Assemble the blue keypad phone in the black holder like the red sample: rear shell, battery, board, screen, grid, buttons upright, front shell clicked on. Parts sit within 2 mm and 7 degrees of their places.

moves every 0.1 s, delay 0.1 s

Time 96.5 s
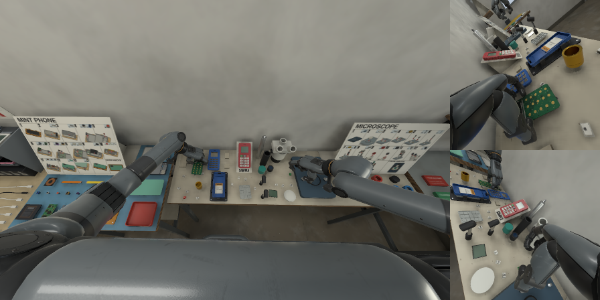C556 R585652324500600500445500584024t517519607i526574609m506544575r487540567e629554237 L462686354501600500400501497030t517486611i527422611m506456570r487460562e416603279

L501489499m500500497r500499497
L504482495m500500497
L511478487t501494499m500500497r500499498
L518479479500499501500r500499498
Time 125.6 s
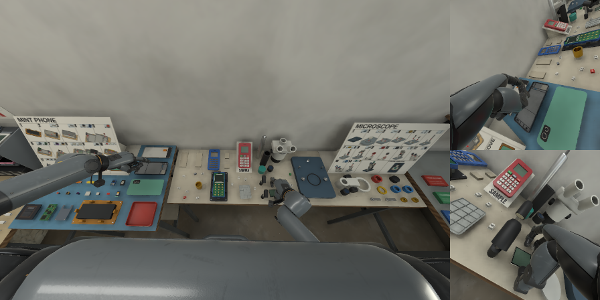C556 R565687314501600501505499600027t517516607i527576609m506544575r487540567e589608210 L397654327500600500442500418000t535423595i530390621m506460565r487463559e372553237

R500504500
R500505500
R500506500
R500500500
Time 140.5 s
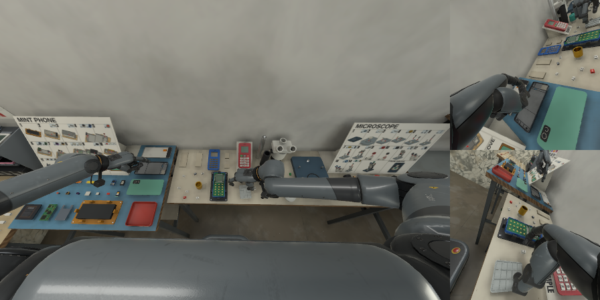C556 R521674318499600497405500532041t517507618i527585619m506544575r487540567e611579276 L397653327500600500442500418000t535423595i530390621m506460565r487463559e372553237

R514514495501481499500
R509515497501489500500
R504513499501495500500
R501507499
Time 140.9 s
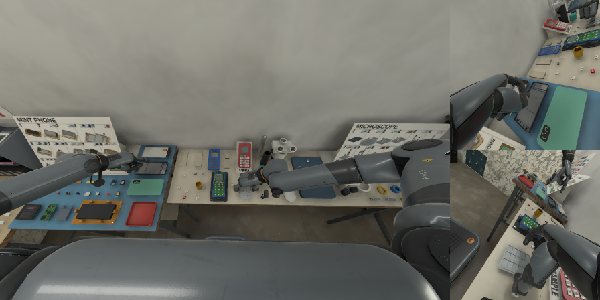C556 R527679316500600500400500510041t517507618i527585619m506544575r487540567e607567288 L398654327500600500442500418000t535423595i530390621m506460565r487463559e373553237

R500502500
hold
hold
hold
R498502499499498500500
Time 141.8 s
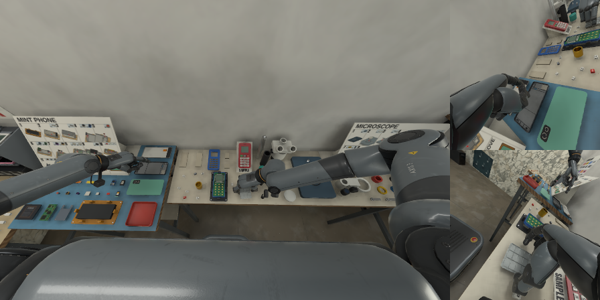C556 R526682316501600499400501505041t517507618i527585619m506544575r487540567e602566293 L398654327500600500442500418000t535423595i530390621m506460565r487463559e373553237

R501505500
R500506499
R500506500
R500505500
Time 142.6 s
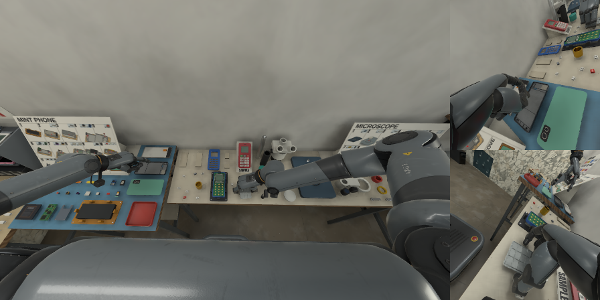C556 R526684316501600499400501505042t517507618i527585619m506544575r487540567e601568294 L397653327500600500442500418000t535423595i530390621m506460565r487463559e372553237

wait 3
Ri500501500
hold
hold
Rt500506493i500495493
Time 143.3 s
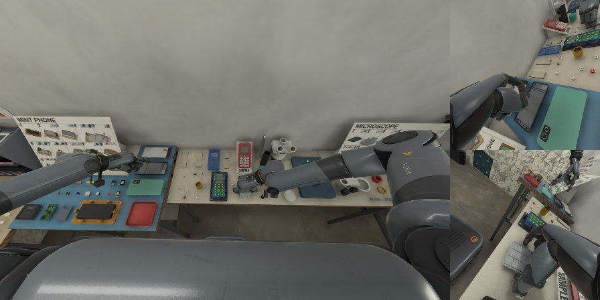C556 R526684316500600499400500505041t517507618i527585619m506544575r487540567e601568294 L397653327500600500442500418000t535423595i530390621m506460565r487463559e372553238

Rt500511490i499489490
Rt500512491i499489491
Rt500500501i500501501
Rt500500504i500499503m500500498r500500499
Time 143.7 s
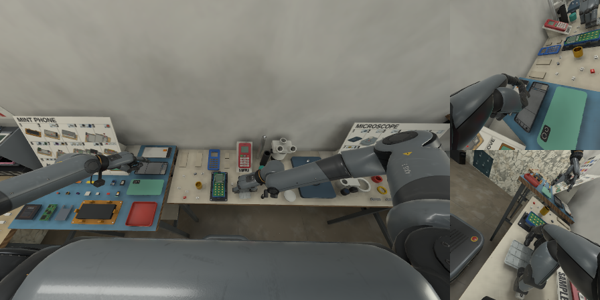C556 R526684316501600499400501505030t517515609i527579611m506544575r487540567e601568294 L397653327500600500442500418000t535423595i530390621m506460565r487463559e372553237

Rm500500497r500500497
R501501500t501503499i500496499
Ri500497498m500500497r500500497
Rm500500497r500500497
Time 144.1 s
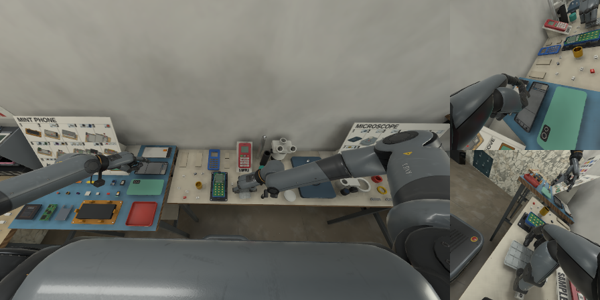C556 R526684317500600500400500505030t517515612i527578613m506544572r487540564e601568294 L398653327500600500442500418000t535423595i530390621m506460565r487463559e373553238

Rm500500497
Rt500503499i500497499m500500497r500501498
Rt500502499r500501498
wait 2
R498492500
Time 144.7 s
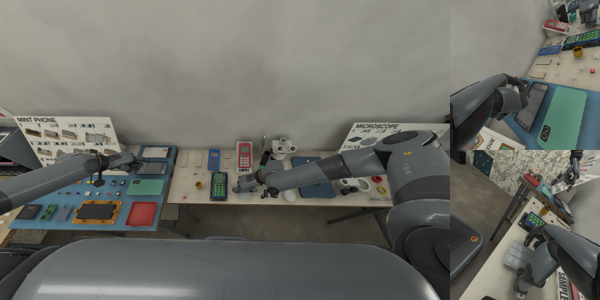C556 R526684317501600499400501505031t517514611i527578612m506544568r487541560e601568294 L398653327500600500442500418000t535423595i530390621m506460565r487463559e372553238

R493484500
R478483501500501500500t500503499
R464487502500502500500t500504499i500497499m500500499
R454492502500503501500i500498499m500501498r500501499
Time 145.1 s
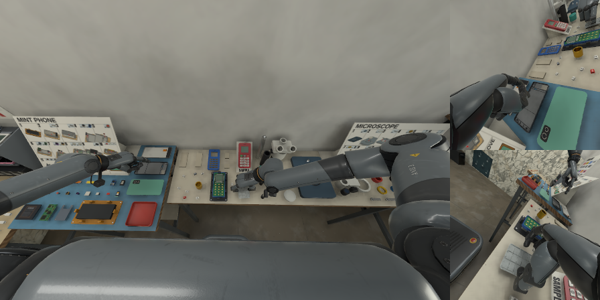C556 R521679317501600499400501506028t518516610i527576611m506544568r487541560e602569292 L397653327500600500442500418000t535423595i530390621m506460565r487463559e372553238

R501500500500500500500t500498498i500502498m500500507r500499507
R523503499t500500498i500498498
hold
Rt500503499
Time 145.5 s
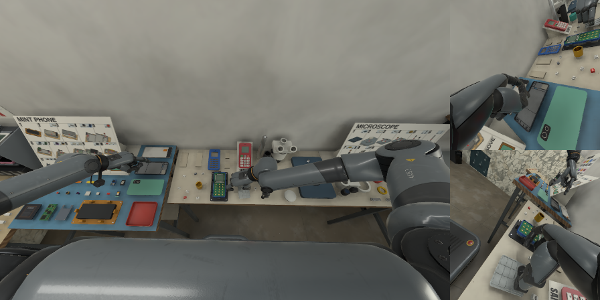C556 R517678317501600499400501507026t517517609i527575609m506544572r487540565e603571291 L398654327500600500442500418000t535423595i530390621m506460565r487463559e373553237

hold
Rt500504499i500497499m500500499r500500499
R506502500t500502501i500499501
R515504501500499500500t500496504i500505506m500500499
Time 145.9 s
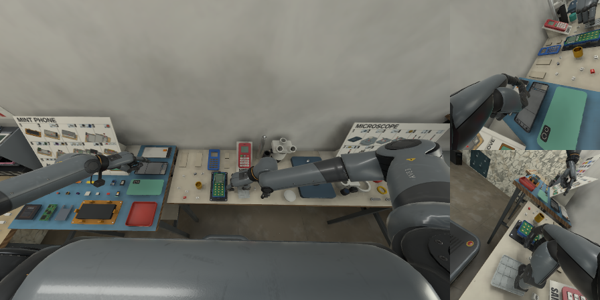C556 R517678317501600499400501507022t517520608i526572609m506544574r487540567e602571291 L398653327500600500442500418000t535423595i530390621m506460565r487463559e373553237

R517505501t500489509i501513510m500500501r500500501
R513505501501499501500t500487509i501511508
R507504500i501509505
R503502501
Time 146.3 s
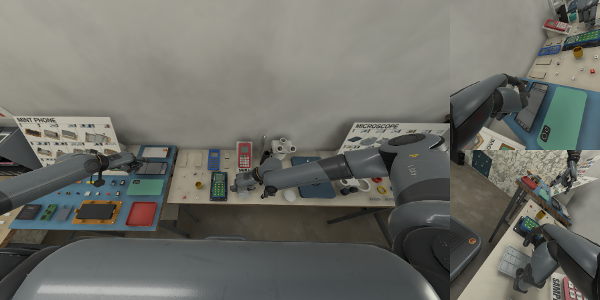C556 R523680317500600500400500505035t517512615i527582618m506544574r487540567e602568292 L397653327500600500442500418000t535423595i530390621m506460565r487463559e372553237

hold
R500500500
hold
R500501499
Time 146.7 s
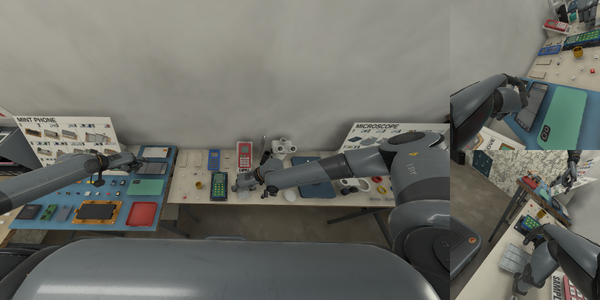C556 R524681317500600500400500505041t517507618i527586619m506544575r487540567e602567293 L397653327500600500442500418000t535423595i530390621m506460565r487463559e372553237

R499504498500498499500
R499505498
R500505500500499500500
R500506500
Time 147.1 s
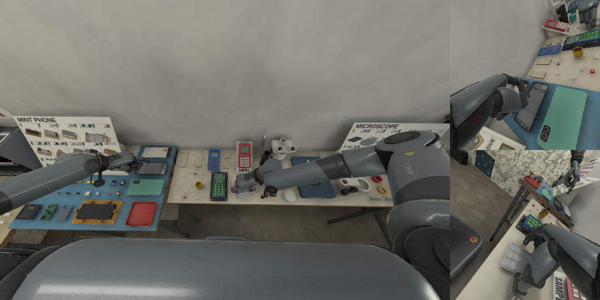C556 R523682317501600500400501503041t517507618i527586619m506544575r487540567e601568294 L397653327500600500442500418000t535423595i530390621m506460565r487463559e372553237

R500505500
R501505499
R500505500
R500500500
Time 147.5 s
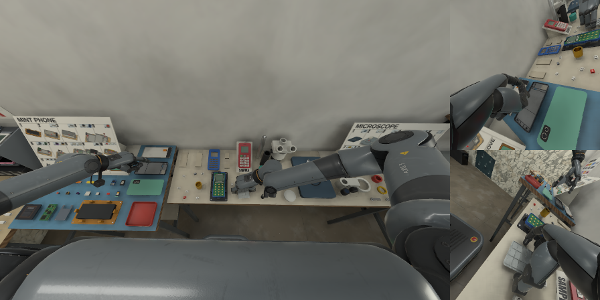C556 R523684317500600500400500503041t517507618i527586619m506544575r487540567e599568295 L397653327500600500442500418000t535423595i530390621m506460565r487463559e372553238

hold
hold
hold
hold
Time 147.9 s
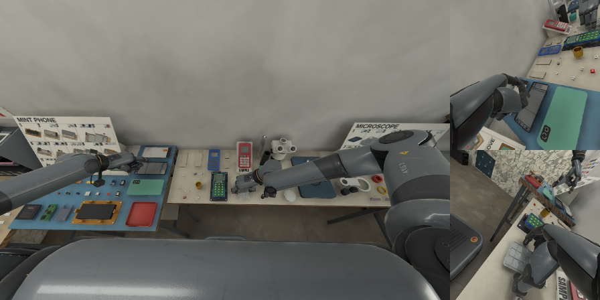C556 R523684317500600500400500503042t517507618i527586619m506544575r487540567e599568295 L397653327500600500442500418000t535423595i530390621m506460565r487463559e372553237

hold
R500501500i500500499
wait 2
Rt500503496i500497496
R500501501t500508490i500491490
R500501501t500512490i499488491
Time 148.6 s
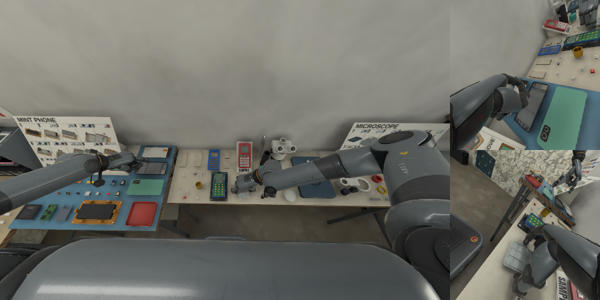C556 R523684317501600500400501503040t518508617i527585618m506544575r487540567e599568295 L397653327500600500442500418000t535423595i530390621m506460565r487463559e372553238

Rt500505498i500498499
Rt500500504i500500504m500500499r500500499
Rt500501505i499497503m500500497r500500497
Rt500500503i500498502
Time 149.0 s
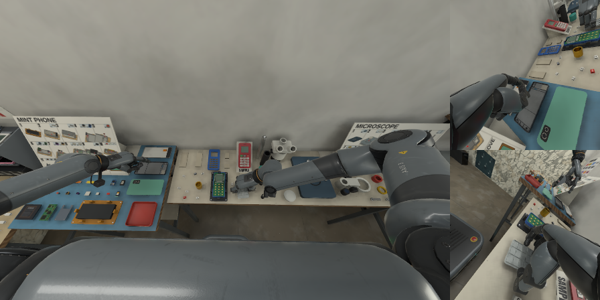C556 R523685317500600500400500503031t517514610i527579611m506544575r487540567e599568295 L398653327500600500442500418000t535423595i530390621m506460565r487463559e372553237

R501501500t500503499i500497498m500500497r500500497
R501500500m500500497r500500497
R501498500t500502498m500500497r500500497
R500495499t500502499m500500497r500500497
